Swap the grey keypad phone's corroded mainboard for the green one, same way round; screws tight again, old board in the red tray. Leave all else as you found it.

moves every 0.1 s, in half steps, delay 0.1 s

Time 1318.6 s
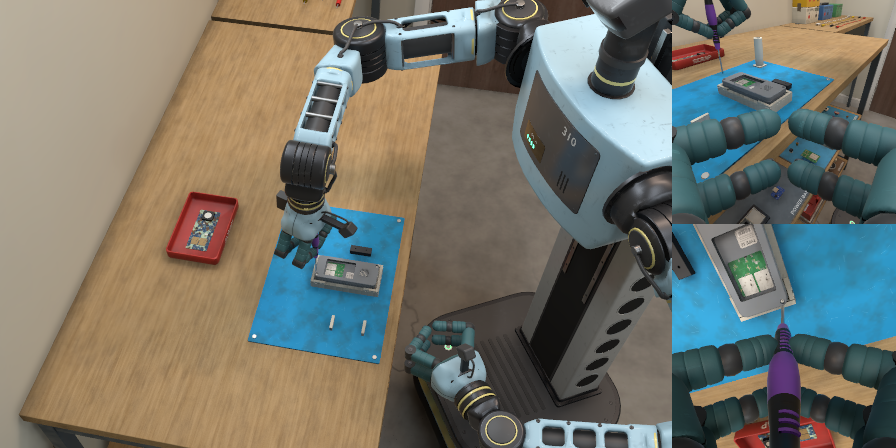C552 R484763440496600501452499412003t518490607i519509607m481505609r481496609e508713514 L534766404458512590590500543003t519510609i519490609m481490609r481510609e632739348

Ri509485486
R502504502i509485486
R502510502498500498500i509485486
R502514502i509485486
R500512504i509485486
R500508504i509485486
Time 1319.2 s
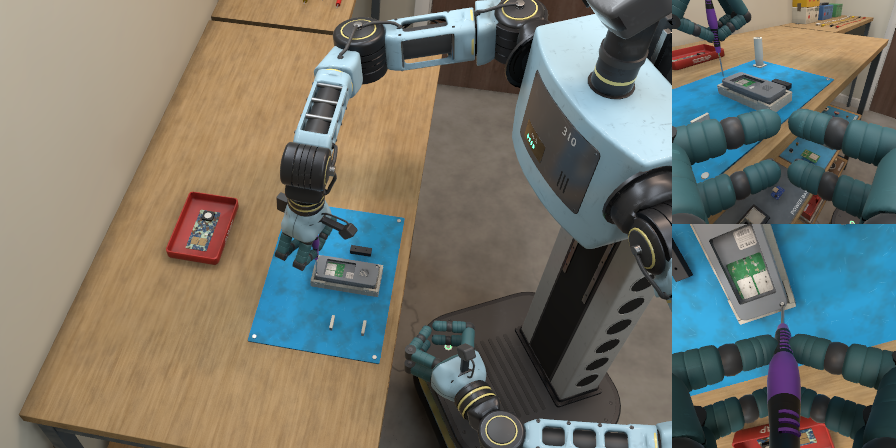C552 R484765440497600500452499412003t518490607i519509607m481505609r481496609e508714514 L534766404458512590590500543003t519510609i519490609m481490609r481510609e632739348

R502506502i509485486
R502506502i509485486
R502506502i509485486
Ri509485486
Ri509485486
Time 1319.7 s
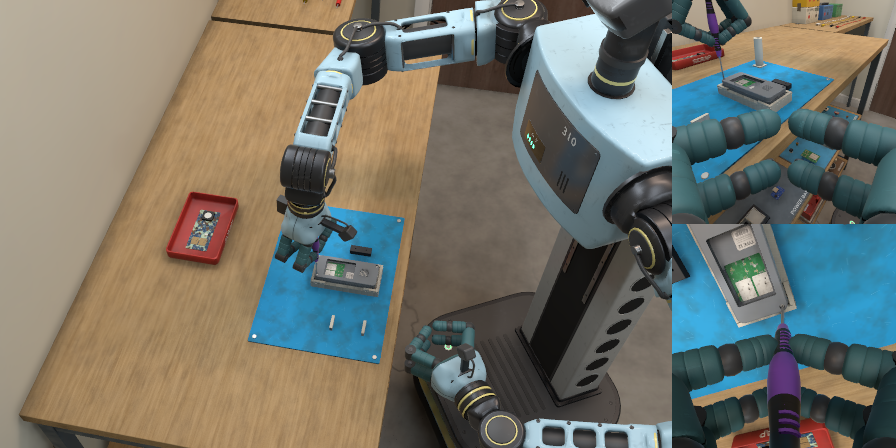C552 R484766440497600500452498412003t518490607i519509607m481505609r481496609e508714514 L535766404458512590590500543003t519510609i519490609m481490609r481510609e632739348

R500504502i509485486
Ri509485486
Ri509485486
Ri509485486
R502504504500514500500i509485486
R507504509502546500500i509485486
R509504513502576502500i509485486
R513504515502596502500i509485486
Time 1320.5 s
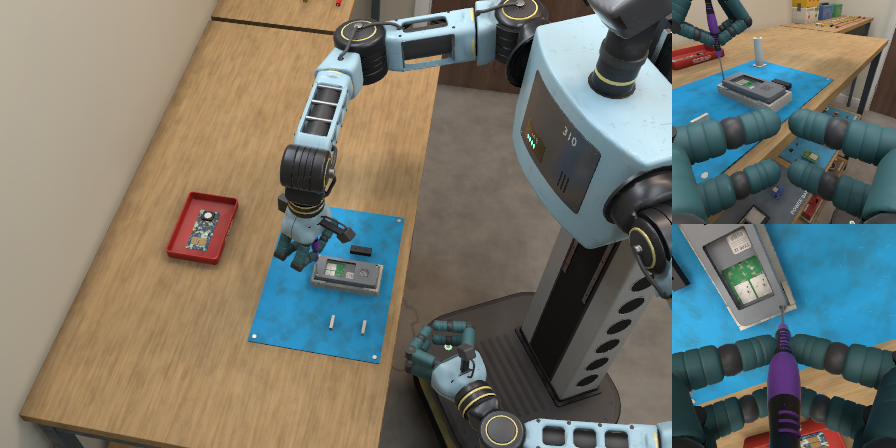C552 R485766441498600501436499423003t518490607i519509607m481505609r481496609e508714514 L535766404458512590590500543003t519510609i519490609m481490609r481510609e631739348

R515504513500606500500i509485486
R517504511500608500500i509485486
R517504509500610500500i509485486
R519504506502608500500i509485486
R518504504502608500500i509485486
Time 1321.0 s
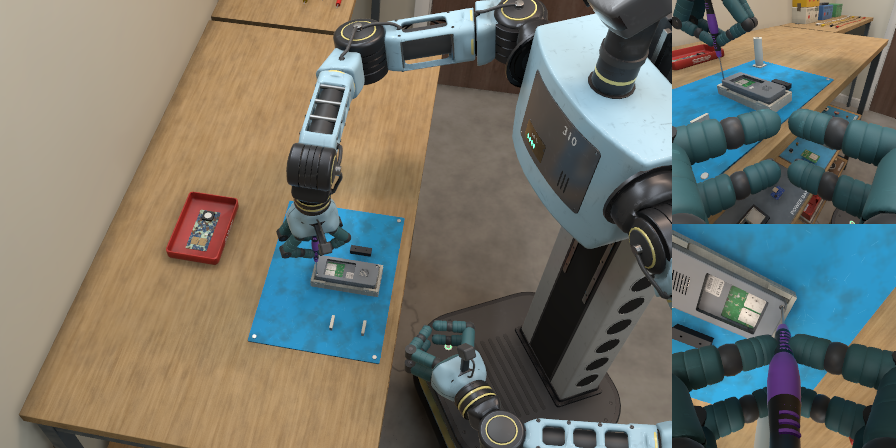C552 R488766443498600502401499486003t518490607i519509607m481505609r481496609e509716516 L535766404458512590590500543003t519510609i519490609m481490609r481510609e631739348

R518504500500608500500i509485486
R518504498500610500500i509485486
R518504496500610500500i509485486e503520494
R516504495502610500500i509485486
R515504493502608500500i509485486
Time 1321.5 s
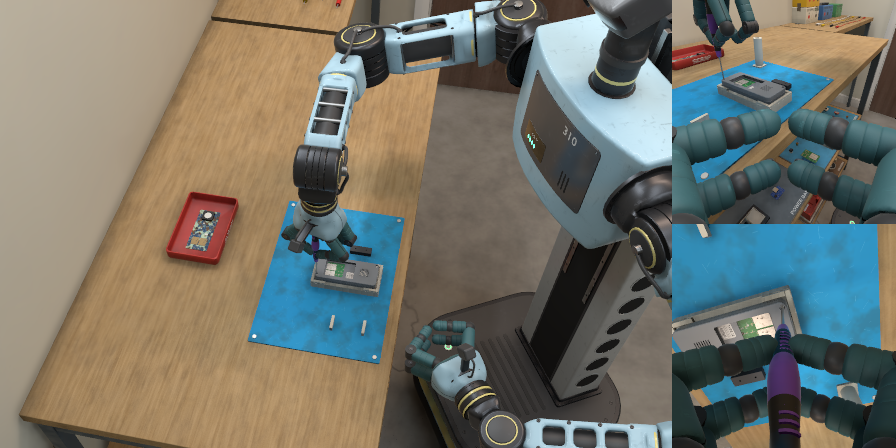C552 R491766442501600503418499557003t518490607i519509607m481505609r481496609e509718515 L535766404458512590590500543003t519510609i519490609m481490609r481510609e631739348

R513504489500608500500i509485486
R511504489500608500500i509485486
R509504487500608500500i509485486
R507504485500610498500i509485486
R505504486500610500500i509485486
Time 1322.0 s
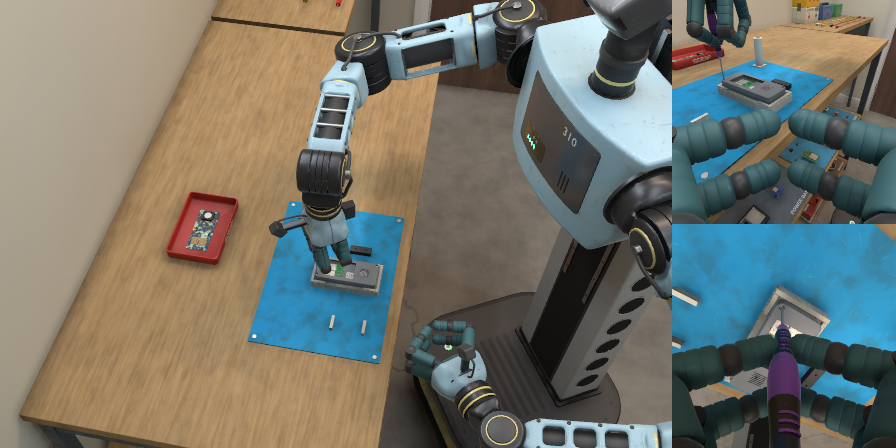C552 R493766439502600501478499598003t518490607i519509607m481505609r481496609e510721513 L535766404458512590590500543003t519510609i519490609m481490609r481510609e631739348

R501504486500610500500i509485486
R499504486500608500500i509485486
R495504486500608498500i509485486
R493504487500608498500i509485486
R491504489500608500500i509485486
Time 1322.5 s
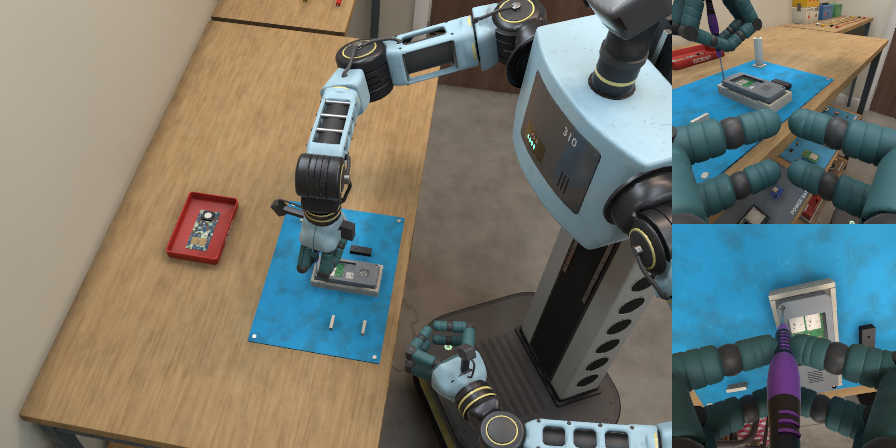C552 R493766436503600499551499586003t518490607i519509607m481505609r481496609e510722510 L535766404458512590590500543003t519510609i519490609m481490609r481510609e631739348

R489504489500608500500i509485486
R487504491500610500500i509485486e507516485
R485504493500610500500i509485486
R484504497500610500500i509485486
R484504499500608500500i509485486
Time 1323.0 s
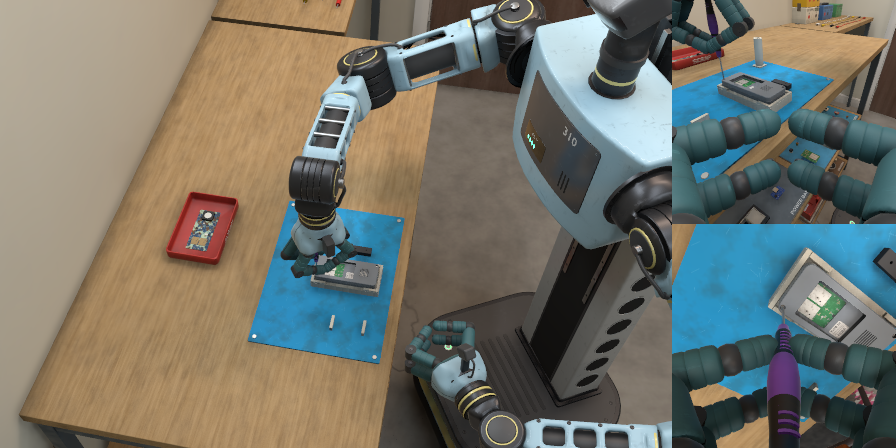C552 R490766434502600498596499528003t518490607i519509607m481505609r481496609e511724507 L535766404458512590590500543003t519510609i519490609m481490609r481510609e631739348

R484504501500608500500i509485486
R484504503500608500500i509485486
R485504507500610500500i509485486
R485504509500610500500i509485486
R485504511500608500500i509485486
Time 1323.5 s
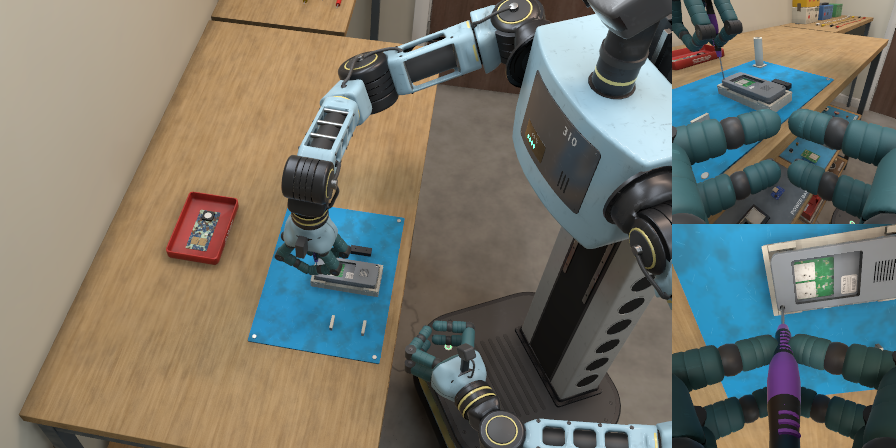C552 R487766434500600497589498455003t518490607i519509607m481505609r481496609e512726507 L535766404458512590590500543003t519510609i519490609m481490609r481510609e631739348

R487504513500608500500i509485486
R489504517500608502500i509485486
R492504519500610502500i509485486
R494504519500610502500i509485486
R495504516500594500500i509485486e508522501
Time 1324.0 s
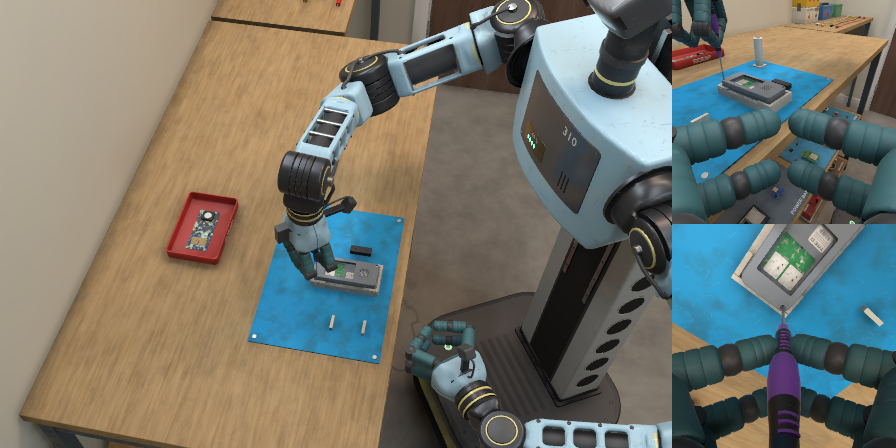C552 R484766436498600498535499406003t518490607i519509607m481505609r481496609e513729507 L535766404458512590590500543003t519510609i519490609m481490609r481510609e631739348

R497504512500562500500i509485486
Ri509485486
Ri509485486
Ri509485486
Ri509485486
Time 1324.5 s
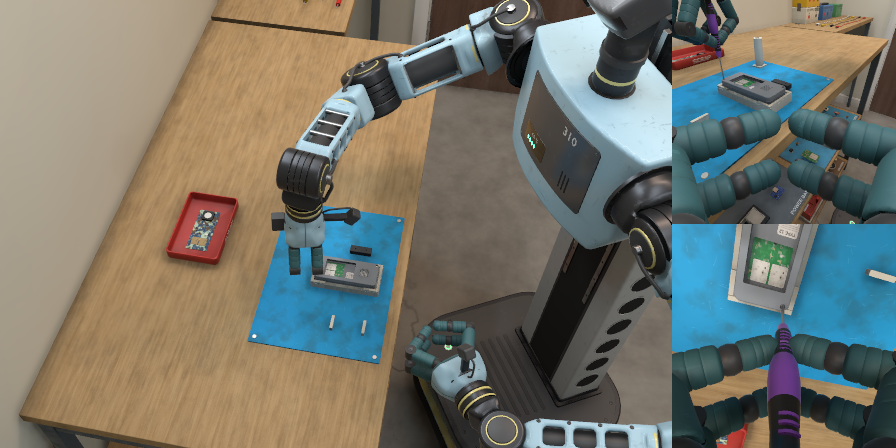C552 R484766438498600498508499400003t518490607i519509607m481505609r481496609e513731507 L535766404458512590590500543003t519510609i519490609m481490609r481510609e631739348

Ri509485486
Ri509485486
R502498504i509485486
R502490502i509485486
R502490500500488500500i509485486
R504490498500472500500i509485486
R505492491500432500500i509485486
R509494487498394502500i509485486
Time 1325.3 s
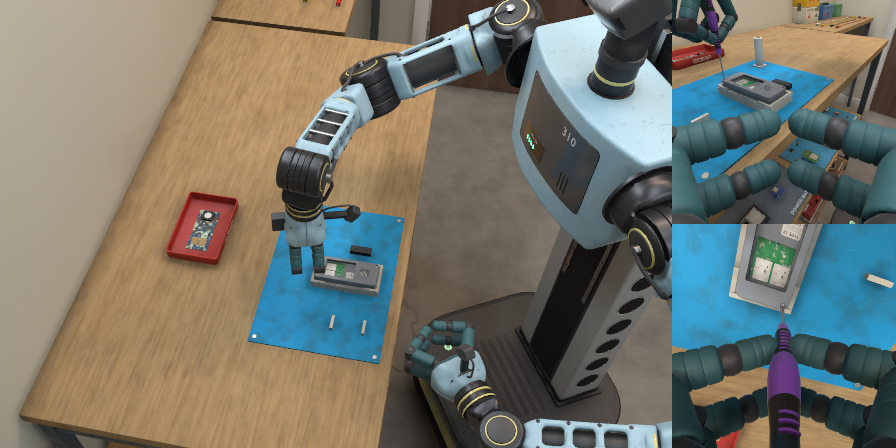C552 R484765437498600498522499402003t518490607i519509607m481505609r481496609e513729507 L534766404458512590590500543003t519510609i519490609m481490609r481510609e632739348

R513494485498366500500i509485486
R517496484498352500500i509485486
R519494488500348500500i509485486
R521494492500346500500i509485486
R524494498498346500500i509485486
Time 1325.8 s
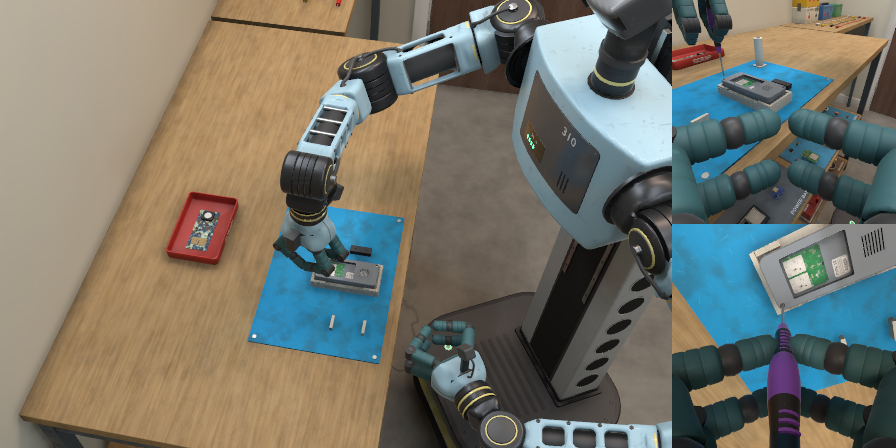C552 R487764434500600497594499465003t518490607i519509607m481505609r481496609e512725507 L534766404458512590590500543003t519510609i519490609m481490609r481510609e632739348

R524494502498346500500i509485486
R525494508498346500500i509485486
R523494512500346500500i509485486
R520496518500346500500i509485486
R518496520500346500500i509485486e497494512
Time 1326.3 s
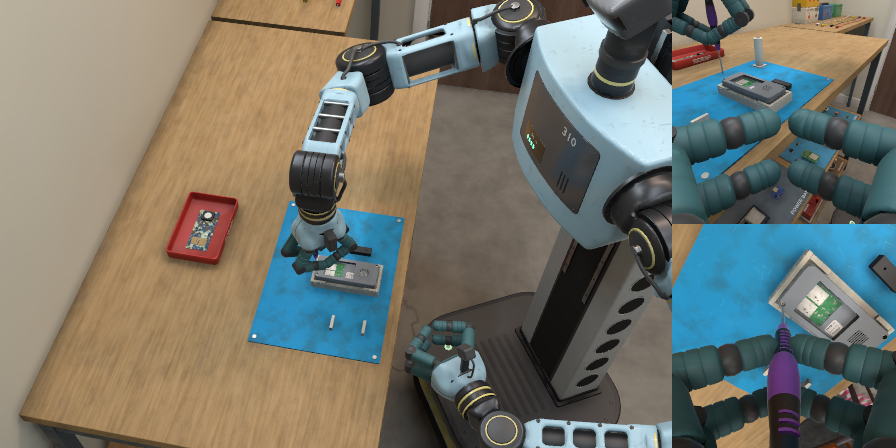C552 R492763435502600498576499565003t518490607i519509607m481505609r481496609e510722509 L534766404458512590590500543003t519510609i519490609m481490609r481510609e632739348

R514500523500346498500i509485486
R508498525500346500500i509485486
R502500526500346500500i509485486
R498498526500346500500i509485486
R492498525500346500500i509485486
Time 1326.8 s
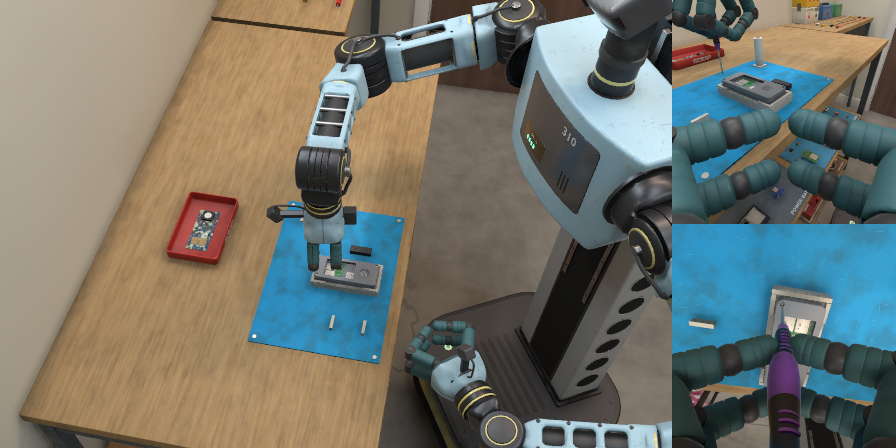C552 R493763439502600502479499598003t518490607i519509607m481505609r481496609e509720512 L534766404458512590590500543003t519510609i519490609m481490609r481510609e632739348

R488498523500346498500i509485486
R484498520500344498500i509485486
R481500518500346500500i509485486
R479500512498346500500i509485486
R478498506498346500500i509485486
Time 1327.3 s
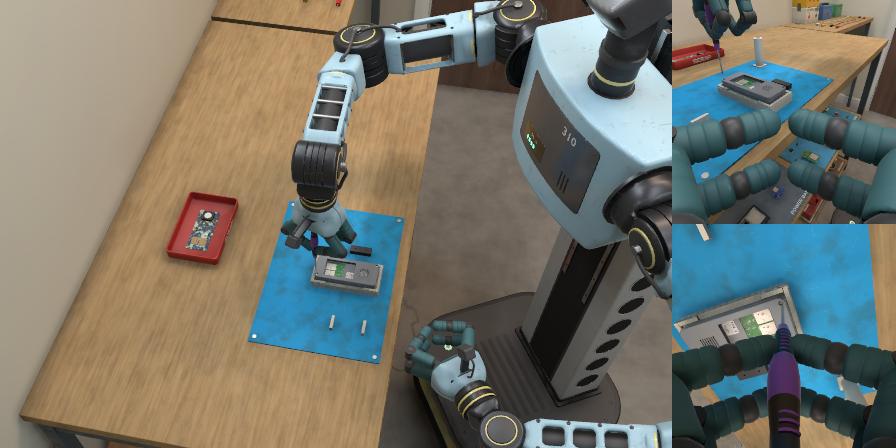C552 R490763443500600503404499528003t518490607i519509607m481505609r481496609e509716515 L534766404458512590590500543003t519510609i519490609m481490609r481510609e632739348

R478498502500346500500i509485486
R478498496500344500500i509485486
R479500492500344500500i509485486
R483500487500350500500i509485486
R489498489498388500500i509485486
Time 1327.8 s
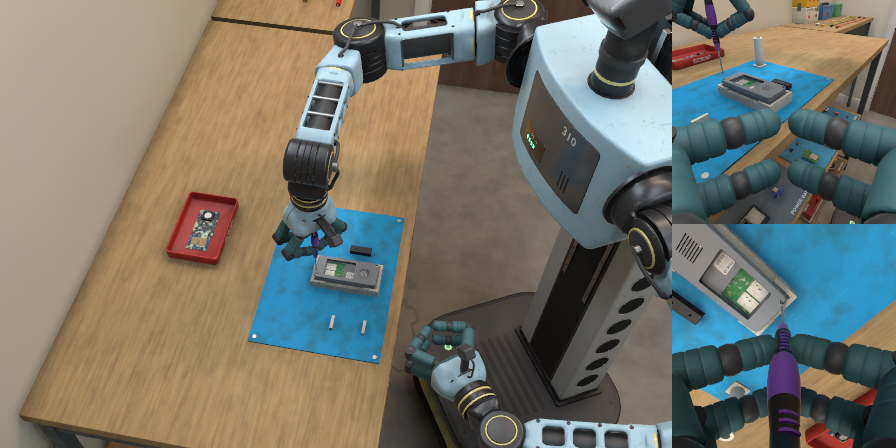C552 R485763442497600501430499429003t518490607i519509607m481505609r481496609e508713514 L534766404458512590590500543003t519510609i519490609m481490609r481510609e632739348

R493498495i509485486
Ri509485486
Ri509485486
R502500502500498500500i509485486
Ri509485486
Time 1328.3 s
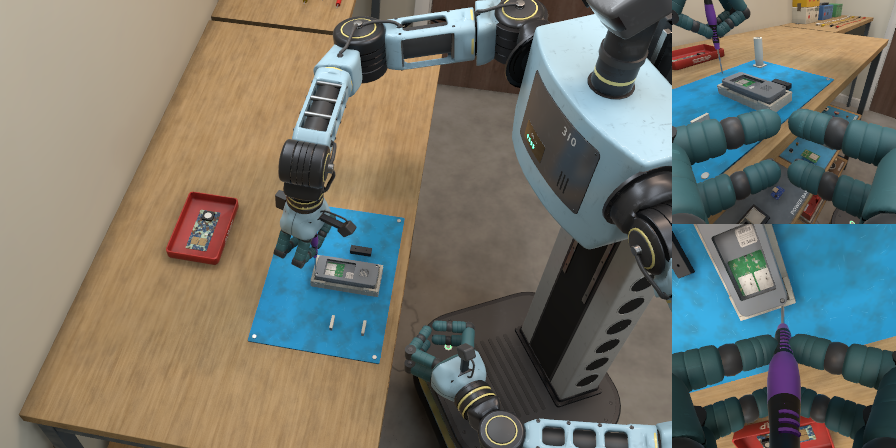C552 R484763440497600500452499412003t518490607i519509607m481505609r481496609e508713514 L534766404458512590590500543003t519510609i519490609m481490609r481510609e632739348

Ri509485486
Ri509485486
R502500502i509485486
R502506502i509485486
R504512502i509485486
R502512502i509485486
R502510502i509485486
R500508504i509485486
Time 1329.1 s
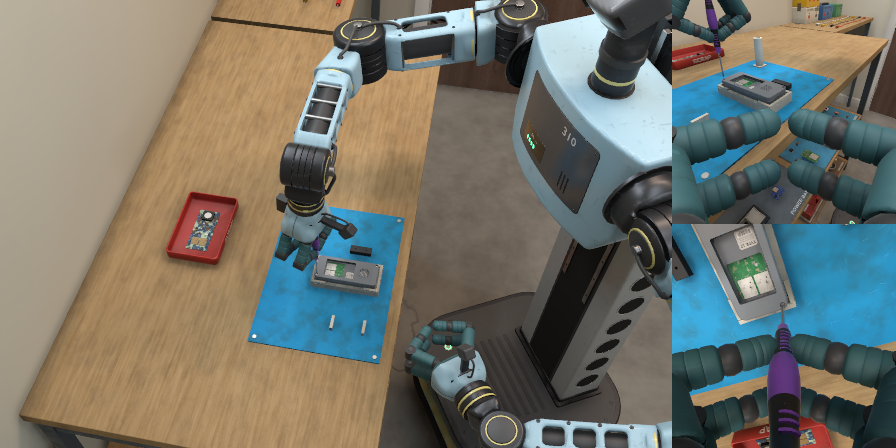C552 R484765440497600500452499412003t518490607i519509607m481505609r481496609e508714514 L534766404458512590590500543003t519510609i519490609m481490609r481510609e632739348

R502508504i509485486
R502508504i509485486
R502506502i509485486
Ri509485486
Ri509485486
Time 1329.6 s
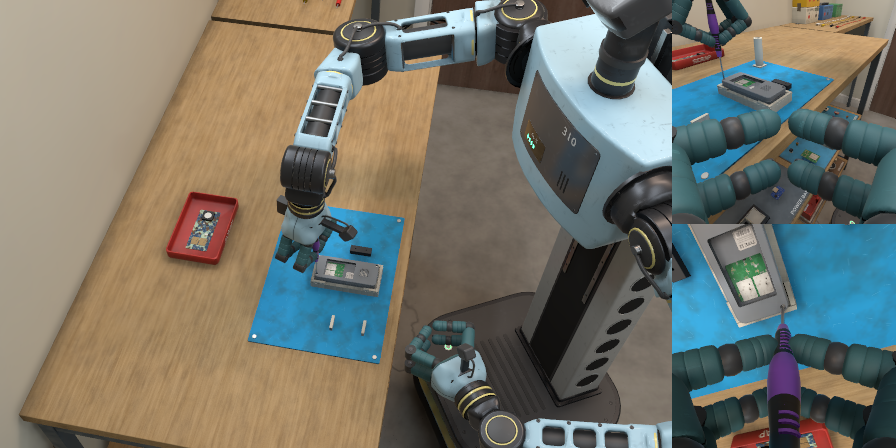C552 R485766440497600500452499412003t518490607i519509607m481505609r481496609e508714514 L535766404458512590590500543003t519510609i519490609m481490609r481510609e632739348

Ri509485486
Ri509485486
Ri509485486
R502504504500504500500i509485486
R505504508500540500500i509485486
R509504513500586500500i509485486
R516504517500624502500i509485486e503520510
R520504516502642502500i509485486e503520506
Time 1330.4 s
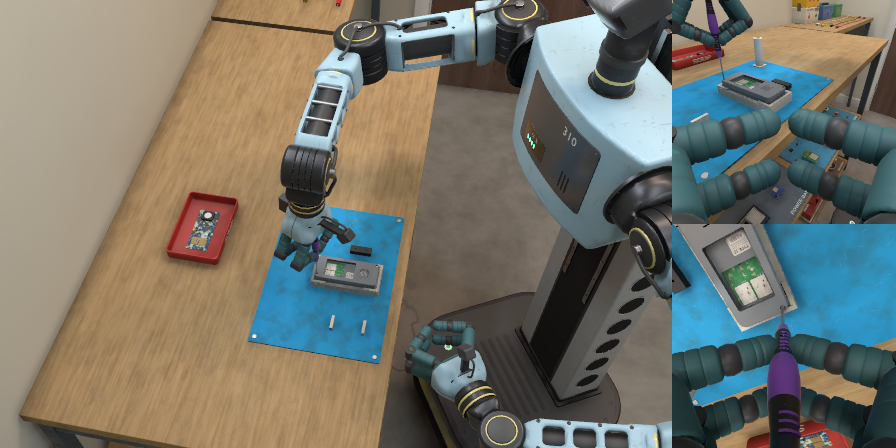C552 R485766441498600501431499427003t518490607i519509607m481505609r481496609e509715515 L535766404458512590590500543003t519510609i519490609m481490609r481510609e631739348

R523504512502648500500i509485486
R525504508502650500500i509485486
R524504502500652500500i509485486
R524504498500652500500i509485486
R521504492500652500500i509485486
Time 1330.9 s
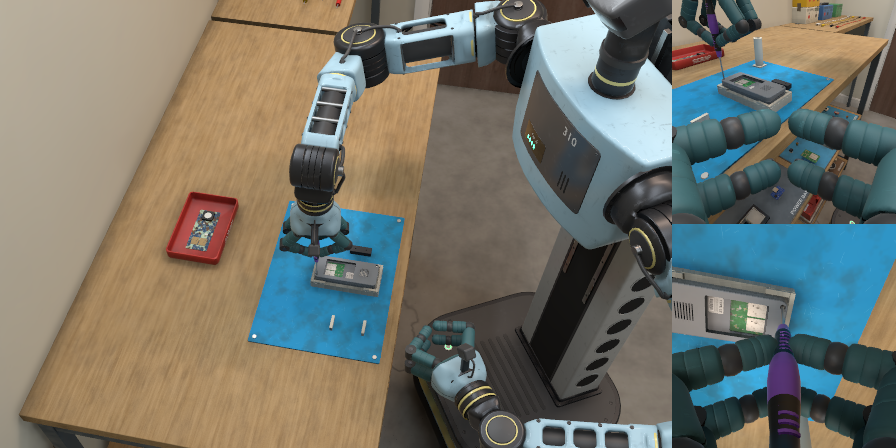C552 R490766443499600503402499520003t518490607i519509607m481505609r481496609e509718515 L535766404458512590590500543003t519510609i519490609m481490609r481510609e631739348

R521504488500650500500i509485486
R517504484502650500500i509485486
R515504483502650500500i509485486
R510504481502652498500i509485486
R506504479500652500500i509485486
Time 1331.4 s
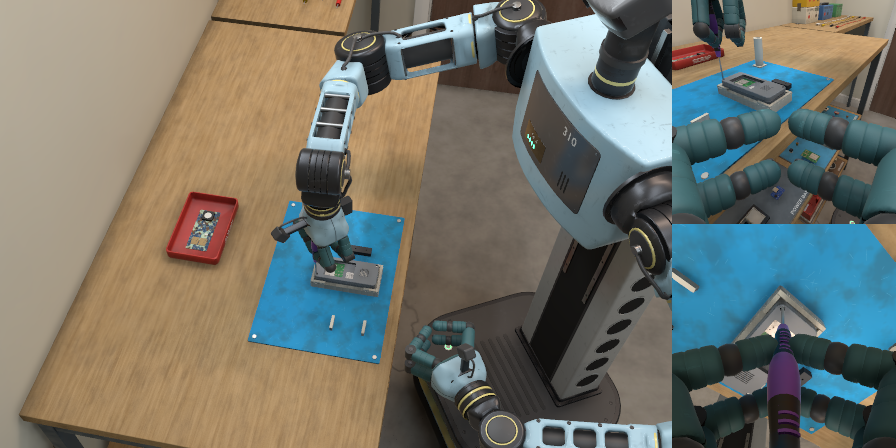C552 R493766440502600502467499595003t518490607i519509607m481505609r481496609e510721512 L535766404458512590590500543003t519510609i519490609m481490609r481510609e631739348

R500504480500652500500i509485486e508522477
R494506480500650500500i509485486
R490506483500650500500i509485486
R487504485500650500500i509485486
R483504487500650500500i509485486
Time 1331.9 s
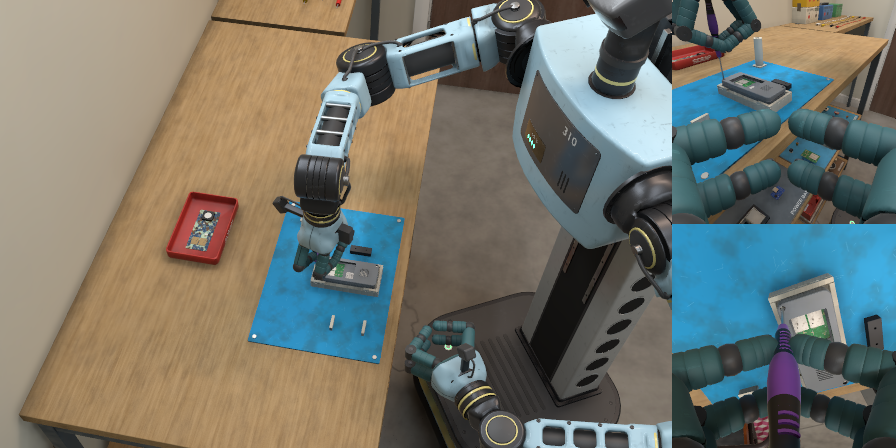C552 R492766435502600499565499576003t518490607i519509607m481505609r481496609e511724508 L535766404458512590590500543003t519510609i519490609m481490609r481510609e631739348

R479504492498652500500i509485486
R478504496498652500500i509485486
R478504502498652500500i509485486
R478506506500650500500i509485486
R481506510500646500500i509485486
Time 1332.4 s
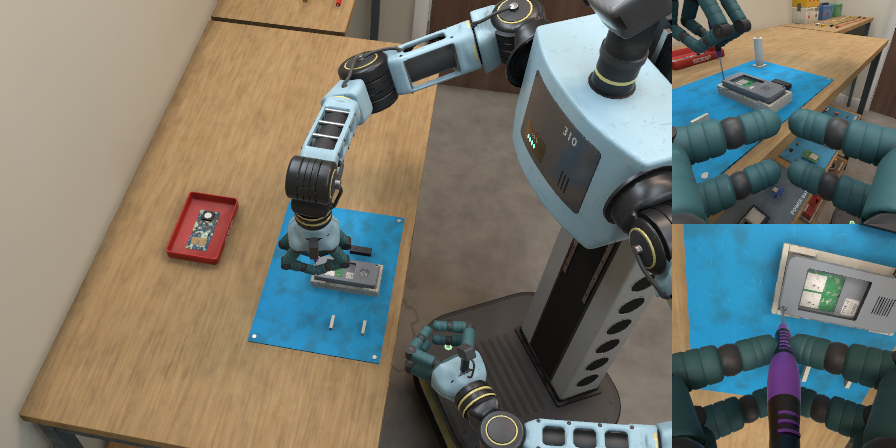C552 R488766434500600497598499482003t518490607i519509607m481505609r481496609e512726507 L535766404458512590590500543003t519510609i519490609m481490609r481510609e631739348

R487506509500608500500i509485486e508520497
R493504509498564500500i509485486
Ri509485486
Ri509485486
Ri509485486
